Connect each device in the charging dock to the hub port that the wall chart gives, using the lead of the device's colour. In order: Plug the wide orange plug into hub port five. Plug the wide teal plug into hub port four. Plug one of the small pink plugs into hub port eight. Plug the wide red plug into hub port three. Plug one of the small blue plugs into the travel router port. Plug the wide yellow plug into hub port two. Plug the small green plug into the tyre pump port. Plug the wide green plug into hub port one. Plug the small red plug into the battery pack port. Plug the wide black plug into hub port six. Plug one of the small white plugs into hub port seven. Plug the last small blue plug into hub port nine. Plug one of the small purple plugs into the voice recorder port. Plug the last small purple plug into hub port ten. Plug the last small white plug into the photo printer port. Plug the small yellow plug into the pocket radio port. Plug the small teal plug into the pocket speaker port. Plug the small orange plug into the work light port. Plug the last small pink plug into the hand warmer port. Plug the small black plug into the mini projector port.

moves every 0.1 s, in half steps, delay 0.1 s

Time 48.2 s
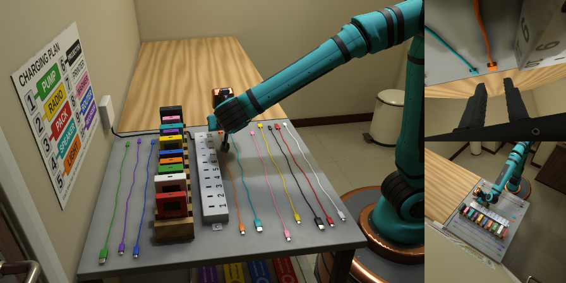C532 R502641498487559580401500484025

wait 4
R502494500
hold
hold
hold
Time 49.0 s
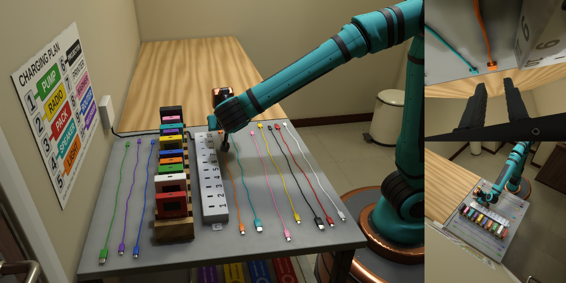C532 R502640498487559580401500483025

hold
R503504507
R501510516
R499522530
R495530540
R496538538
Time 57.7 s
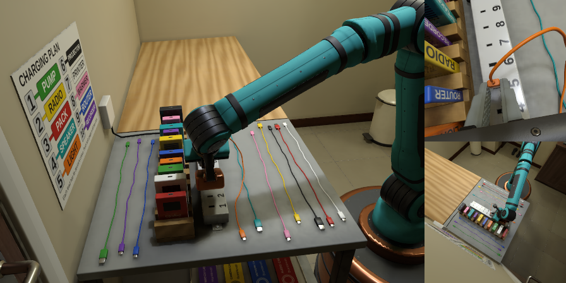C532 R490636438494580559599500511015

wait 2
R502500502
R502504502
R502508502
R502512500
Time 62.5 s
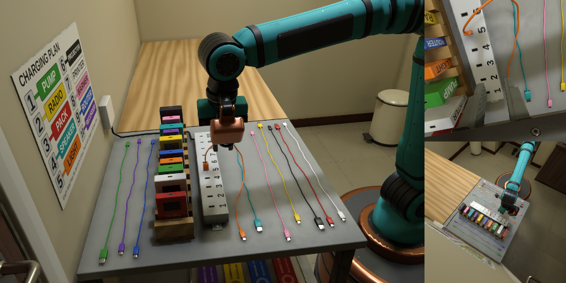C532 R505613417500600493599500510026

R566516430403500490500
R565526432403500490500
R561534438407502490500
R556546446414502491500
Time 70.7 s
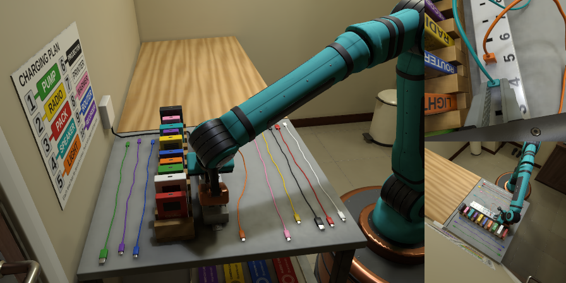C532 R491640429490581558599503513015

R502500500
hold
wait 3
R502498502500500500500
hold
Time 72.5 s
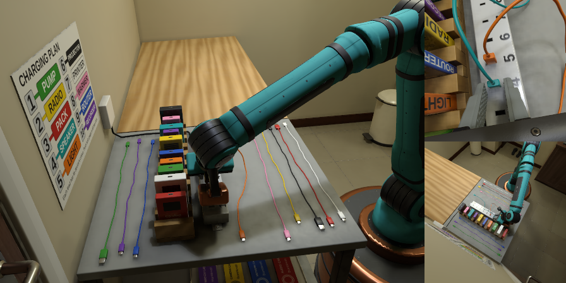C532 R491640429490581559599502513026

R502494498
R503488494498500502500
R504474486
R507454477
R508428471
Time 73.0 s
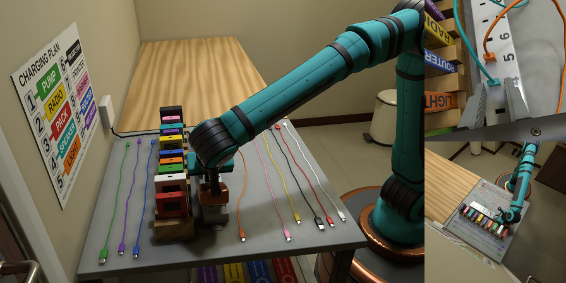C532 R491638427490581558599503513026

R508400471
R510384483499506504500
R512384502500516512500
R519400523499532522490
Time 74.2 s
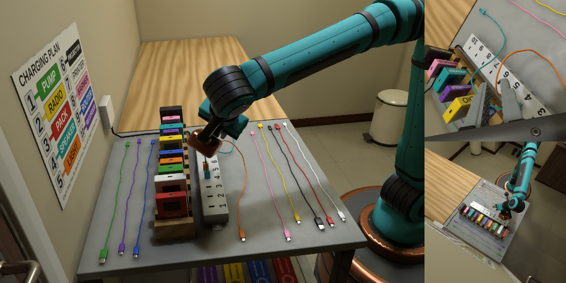C532 R502612441491576564574549453016

R538518573500570562500
R539522573501570562500
R539526572502570565500
R541528574502568565500
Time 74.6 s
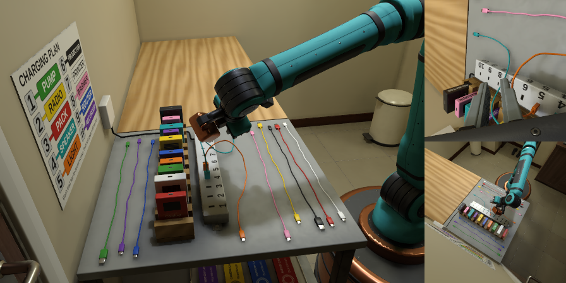C532 R508616452492573568532567433016

R539530572502568565500
R542528573502566565500
R540528572502566566500
R539530572502564569500
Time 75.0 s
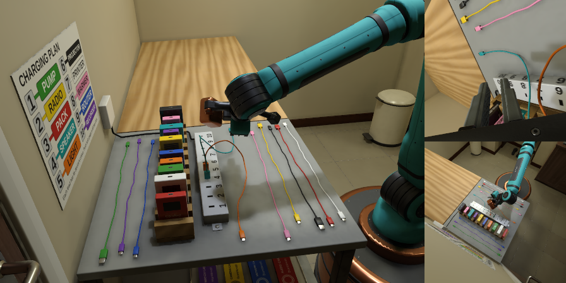C532 R513621463492569572481570431016

R539528573502564570500
R540528571503562570500
R539528571503562569500
R540530571504562571500
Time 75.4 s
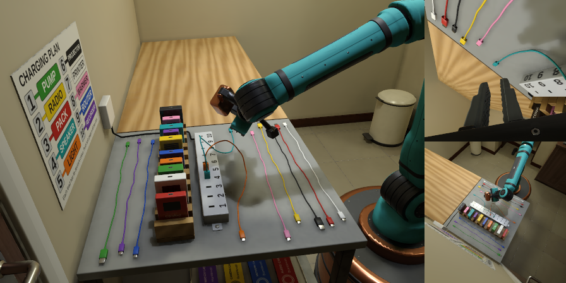C532 R519625475492566575436554446016

R539530571504560572500
R539532569503558571500
R535536564503552567500
R532542555502544556500
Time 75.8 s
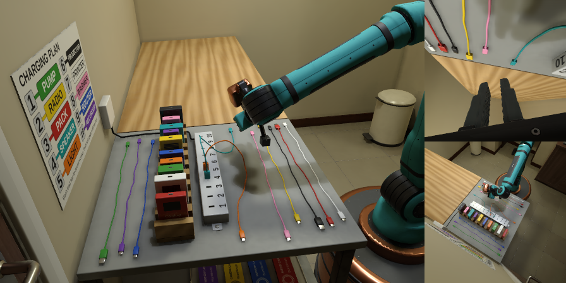C532 R525630486493561579407524473016

R525546541501534544500
R517546528501522529500
R510540513
R503528506
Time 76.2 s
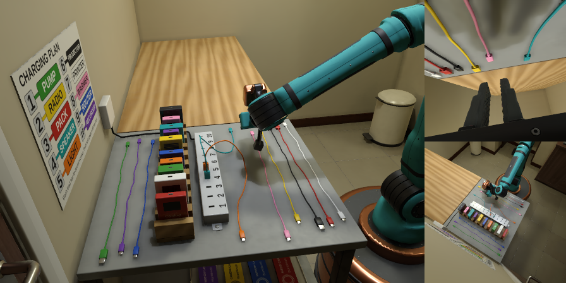C532 R529637492493559580401503490016

hold
hold
hold
hold
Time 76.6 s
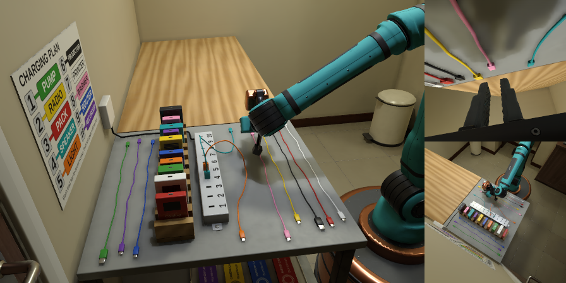C532 R529641493493559581400500492016

hold
hold
R502498498
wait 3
R501502506500500500505
R501510516
R501520530500502500500
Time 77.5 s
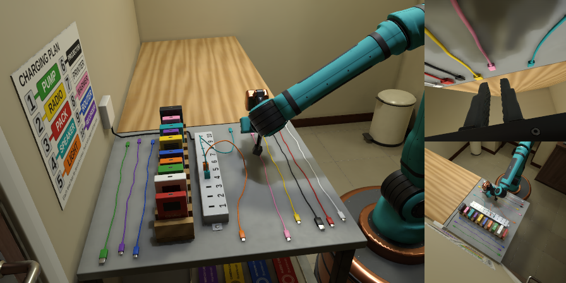C532 R529641493493559581400500492021

R503530540
R503534538
R502536530
R503530518
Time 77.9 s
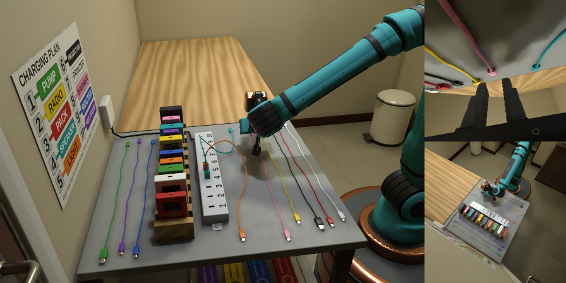C532 R529646498494559581400500493021

R501522508
hold
hold
hold
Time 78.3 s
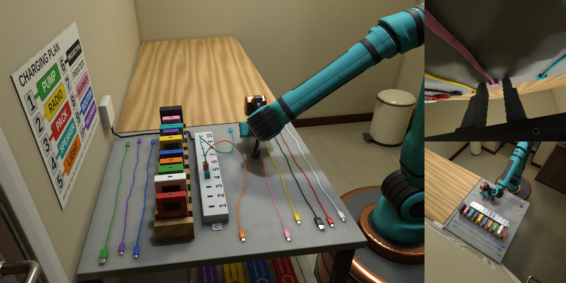C532 R529649500494559581400500492021

hold
R502500500500500500479
hold
hold
R502500500
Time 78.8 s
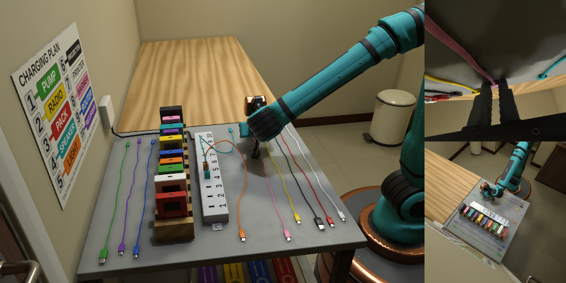C532 R529649500494559581400500492011

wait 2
R502492500
R500480500498500500500
R496456496492500499500
R487430491484500501500
R473406480470500498500
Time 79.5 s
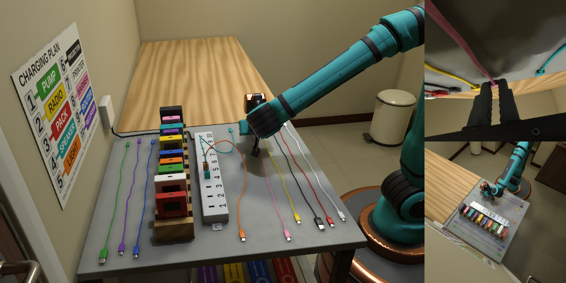C532 R528644499494561579400500492011

R458394471454500497500
R443402458438498495500
R432418449426498495500
R422444440416498496500
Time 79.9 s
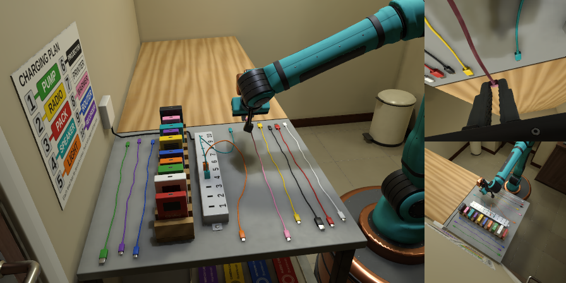C532 R521630494496581559400501492011

R417464437410498495500
R413480433406498495500
R413486433404498494500
R412490430404498494500
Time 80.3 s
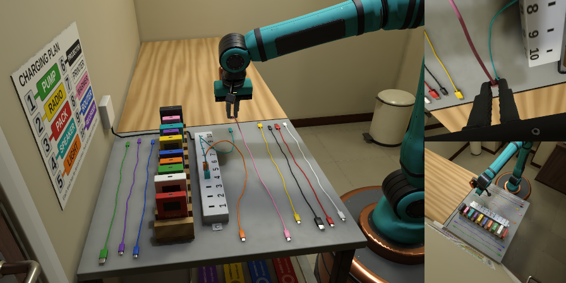C532 R507625484499599514400500491011

R414492430404498494500
R416498432408498496500
R421506438412500496500
R433522449426500497500
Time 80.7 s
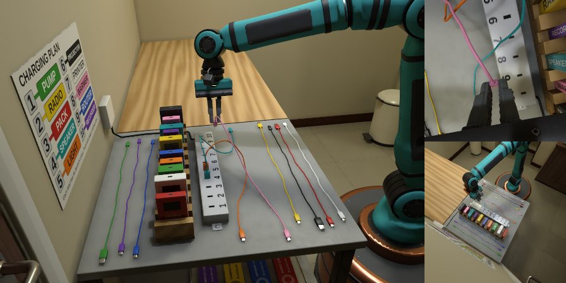C532 R494625473502594466400499490011

R448536461440500496500
R468550473462500496500
R485554485478500498500
R497546494
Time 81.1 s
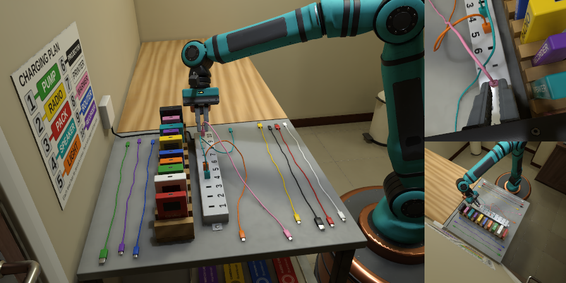C532 R487631468504582443400498491011

R502532496
R502518498
hold
hold
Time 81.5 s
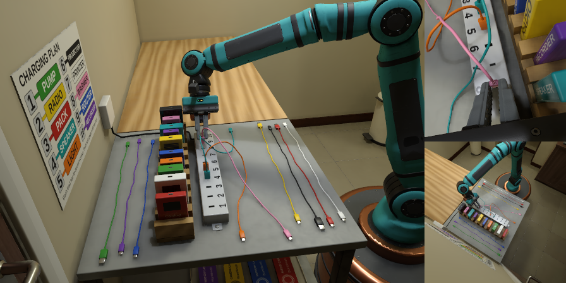C532 R487636468504581441400498491011

hold
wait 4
R502498496
hold
hold
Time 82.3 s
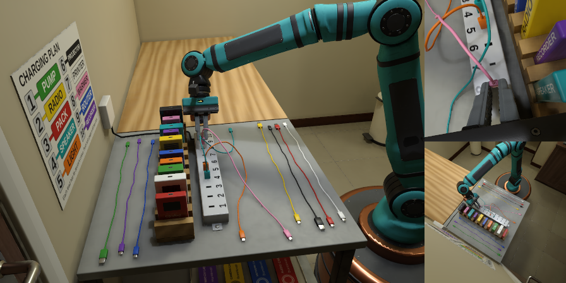C532 R487636468504581442400498491011

hold
R502502498
R502506498
R502510498
R500512498
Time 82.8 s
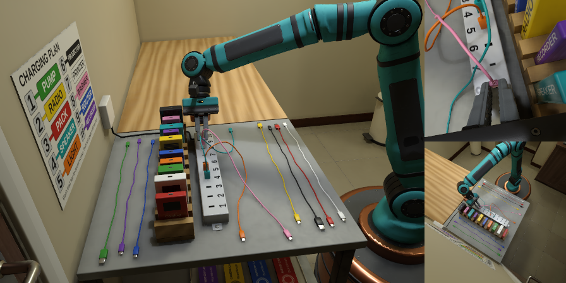C532 R487637468504581441400498491011

R500512498
R500512498
R502512498
R502512498
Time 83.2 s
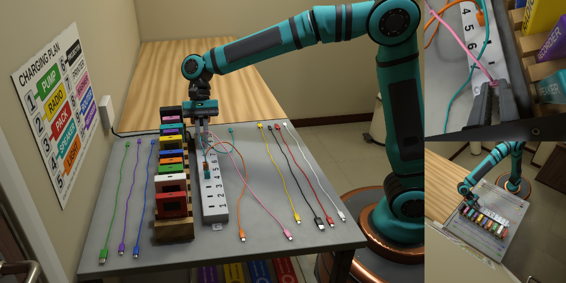C532 R487639468504581441400498491011

R502516496
R502518496
hold
hold
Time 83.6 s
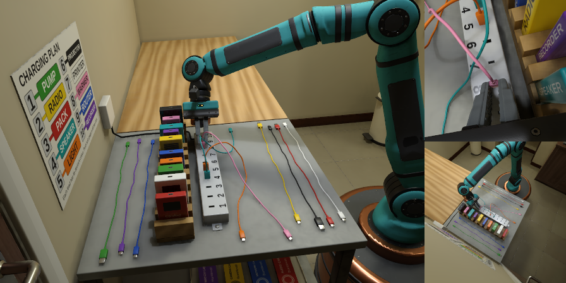C532 R487640468503581441400498491011

R502504498
R502500498
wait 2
R502496498500500500500
hold
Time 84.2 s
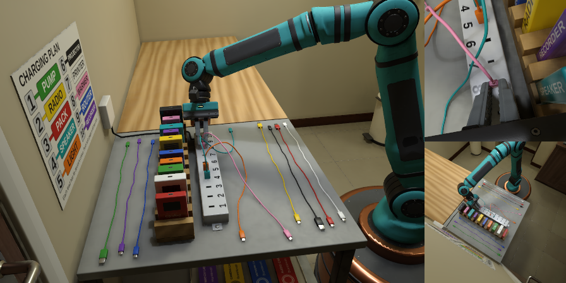C532 R487640468504581441400498491011

hold
hold
hold
R502498498500500500511
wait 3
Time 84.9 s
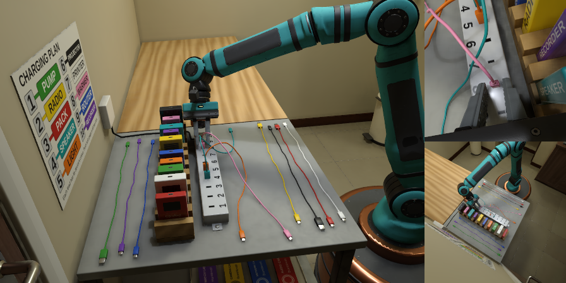C532 R487640468504581441400498491022

R502494502
R501488506
R501476514502500502500
R502458522
R509442531508500501500
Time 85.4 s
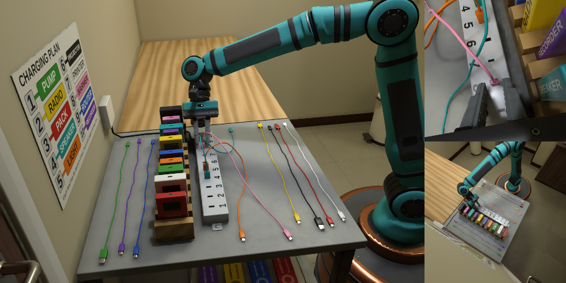C532 R487639469504581441400498491022

R523434538516500501500
R546442542532500503500
R576460545550500505500
R604480548568500506500
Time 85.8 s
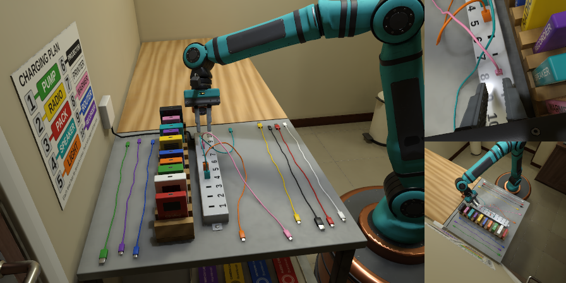C532 R490630475503586449400498491022

R622500552580500508500
R633512555590500509500
R639516558594500509500
R641516558596500509500
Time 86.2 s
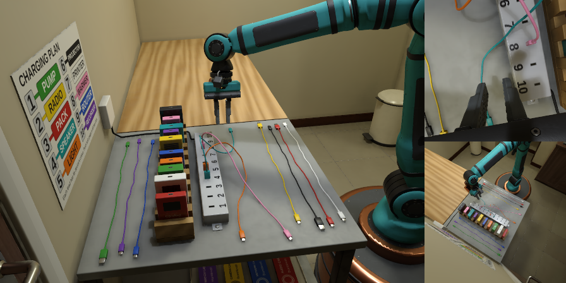C532 R508630484499599488400498490022

R641512556596500507500
R641510556596500508500
R639508556596500508500
R635510554592500509500
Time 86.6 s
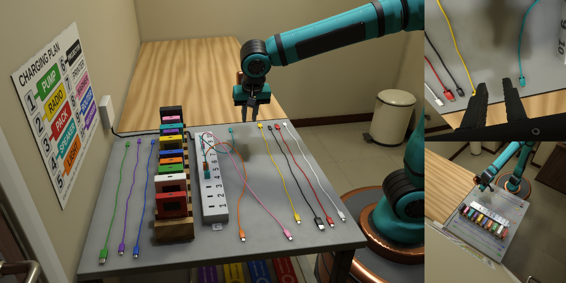C532 R530632492496593537401499490022

R626514547584500508500
R605522539572500507500
R580532528554500503500
R553536517536500502500
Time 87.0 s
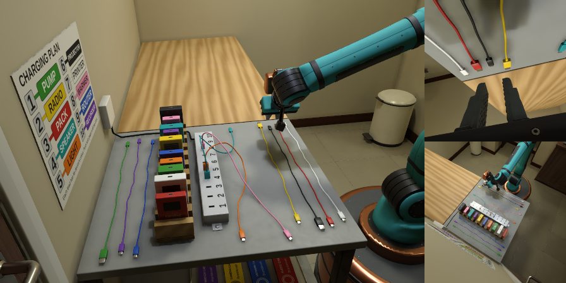C532 R549635500492568573401499490022

R529534509
R514526503
hold
hold
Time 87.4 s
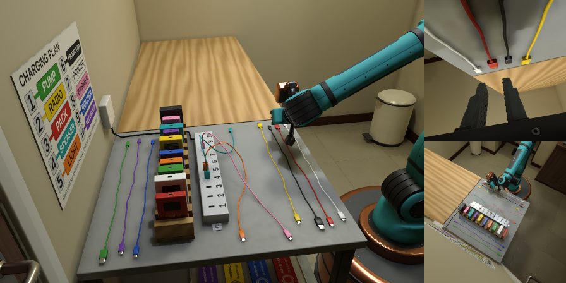C532 R554640501492559580401500490022

hold
hold
R501504508
R500510516
R499522530
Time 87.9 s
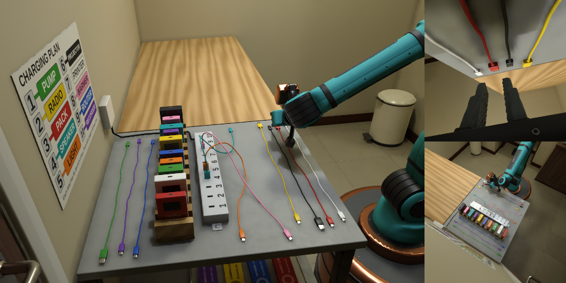C532 R554641502492559580401500490022

R500530540
R500536538
R501536530502498502500
R500528518
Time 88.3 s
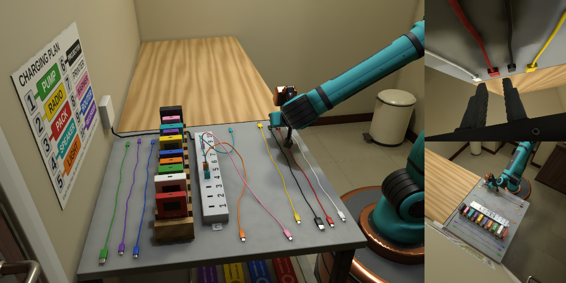C532 R553646507492559580401500490022

R501522508
R500512504500500500500
hold
hold
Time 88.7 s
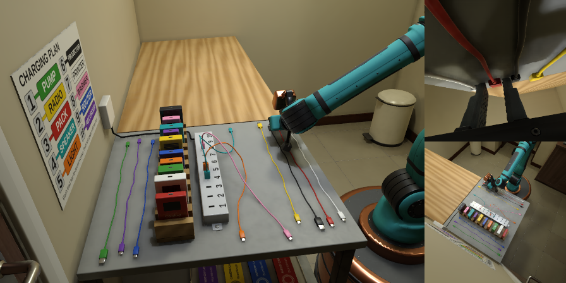C532 R553649509491559581401500489022

hold
hold
R502500500500500500478
hold
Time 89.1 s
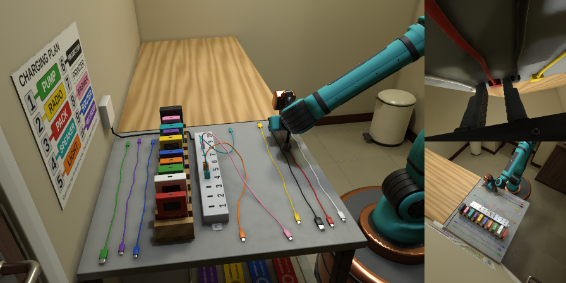C532 R553649509491559581401500489021

hold
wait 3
R502492500
R500480498498498500500
R495458491499494492500
